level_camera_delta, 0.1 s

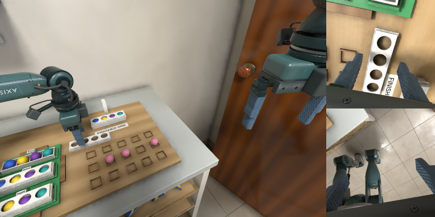R 222 194 235, 0 100 0, 99 0 12, 110. L -283 390 384, 0 100 0, -42 0 91, 58. Base. Camera 450, 0 58 81, 100 0 0

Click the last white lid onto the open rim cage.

R500500500 L499514499500500501500 B500500500
